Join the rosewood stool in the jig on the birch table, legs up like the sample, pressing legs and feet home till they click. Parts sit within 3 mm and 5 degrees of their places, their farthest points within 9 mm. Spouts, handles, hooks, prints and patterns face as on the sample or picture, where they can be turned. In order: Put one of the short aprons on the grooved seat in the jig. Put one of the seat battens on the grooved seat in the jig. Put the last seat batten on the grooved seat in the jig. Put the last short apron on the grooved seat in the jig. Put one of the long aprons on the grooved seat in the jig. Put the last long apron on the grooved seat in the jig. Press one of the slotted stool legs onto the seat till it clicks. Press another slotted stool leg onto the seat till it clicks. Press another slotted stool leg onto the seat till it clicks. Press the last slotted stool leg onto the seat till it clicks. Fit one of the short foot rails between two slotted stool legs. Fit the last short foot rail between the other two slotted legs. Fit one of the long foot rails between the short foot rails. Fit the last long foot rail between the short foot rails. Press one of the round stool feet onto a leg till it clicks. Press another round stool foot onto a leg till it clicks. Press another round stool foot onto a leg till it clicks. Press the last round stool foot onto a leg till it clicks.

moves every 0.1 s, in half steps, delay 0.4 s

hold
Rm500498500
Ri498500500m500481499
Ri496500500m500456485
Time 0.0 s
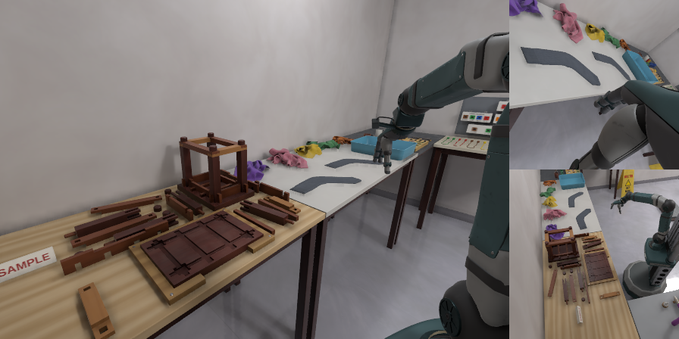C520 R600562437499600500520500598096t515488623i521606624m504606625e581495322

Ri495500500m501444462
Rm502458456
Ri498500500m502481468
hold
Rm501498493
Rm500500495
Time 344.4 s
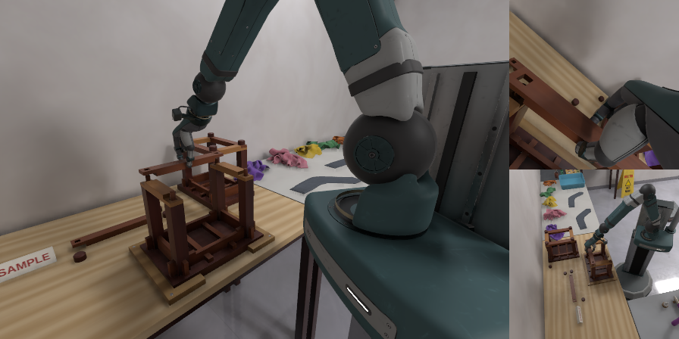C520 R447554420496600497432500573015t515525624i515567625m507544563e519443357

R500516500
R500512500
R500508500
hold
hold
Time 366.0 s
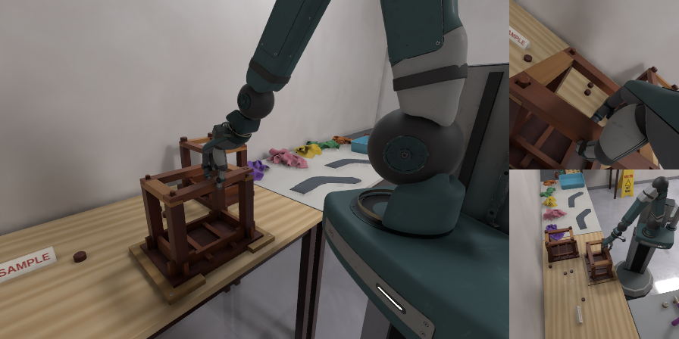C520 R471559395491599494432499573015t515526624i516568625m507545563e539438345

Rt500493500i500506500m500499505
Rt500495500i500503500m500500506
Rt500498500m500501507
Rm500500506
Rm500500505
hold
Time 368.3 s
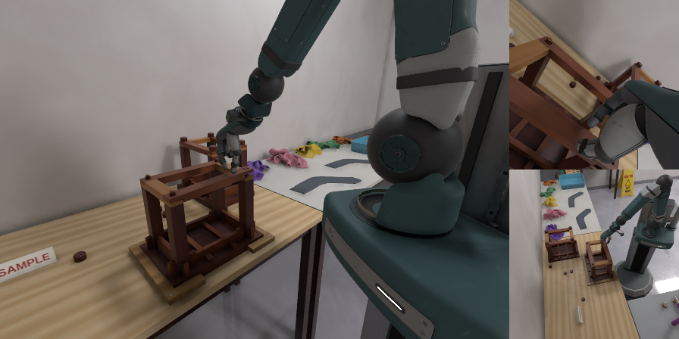C520 R481552405498600498435500576010t516529624i516565625m507543574e546437341

R502500501t500505500i500496500
R502500501t500505500i500495500
Rt500505500i500495500
Rt500505500i501495500
Rt500503500i500496500
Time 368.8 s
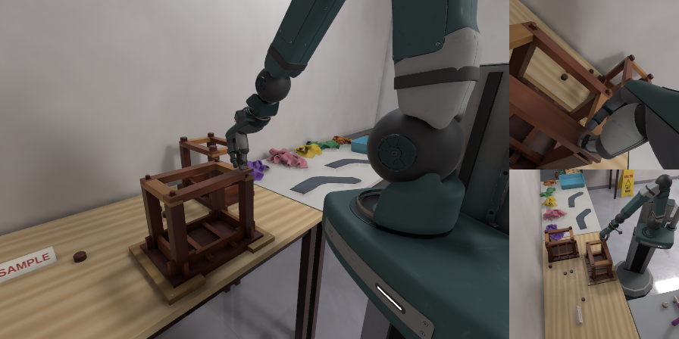C520 R486552410500600500437500578002t515535624i516559625m507544574e546437342

R500504500t501505498i501495498m500500499
R500508500t501510496i502490496m500500497
R500512500t501510497
R501516498t500505499i500496499m500500497
R502522497t500507498i500494498m500500497
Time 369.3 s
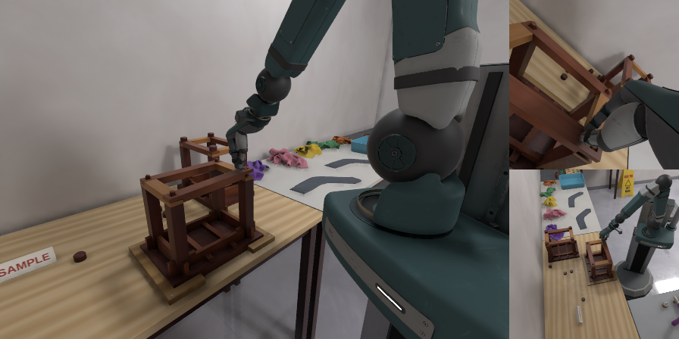C520 R486552410500600500437500578000t515541625i516554626m507544574e546437342

R501528498t501511496i502489496m500500497
R501528498t502514495i503486495m500500497
R504526498m500500497
R502530497m500500497
R502534497m500500497
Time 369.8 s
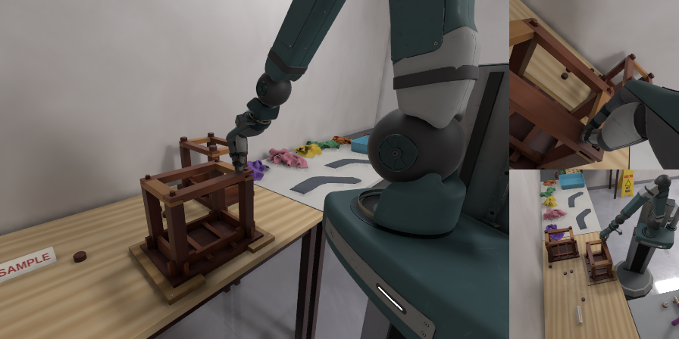C520 R486555410500600500437499578000t515543624i516553626m507544570e545437344

Rm500500497
Rm500501498
hold
hold
R502524497
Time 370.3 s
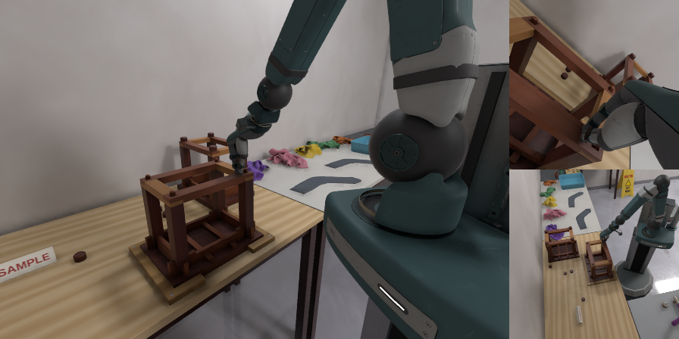C520 R486556410499600501437498578000t515543624i519552626m507544565e544437345

R501514498t501513495m500500499
R491494506t501504498i499494497m500500502
R482474517t500488500i497511500m500500506
R469468533500498500500t500478501i498522500m500499511
R462478540500498500500t500478500i498522500m500499508
R465492535m500500505
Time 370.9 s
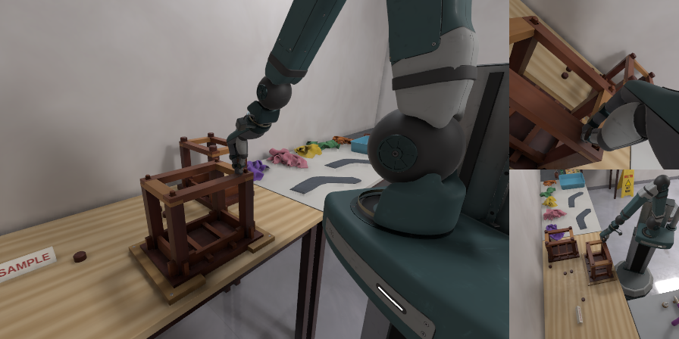C520 R486556410499600500437499578000t515543624i519552626m507545563e544437345

R474498524
hold
hold
R500500500
hold
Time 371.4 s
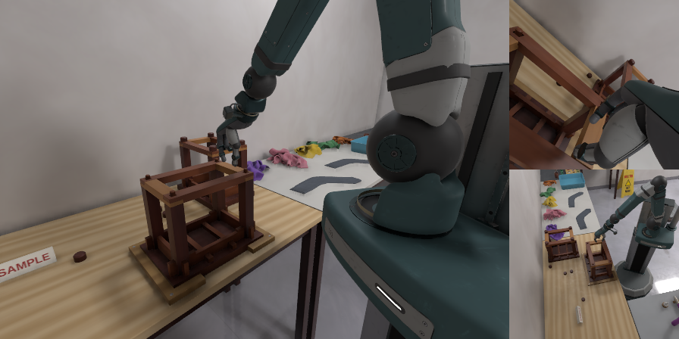C520 R478551418500600500436500577024t515520624i516574625m507544574e541438348

B501500500
B510500500
B525500500
B540500500
B545500500
B540500500
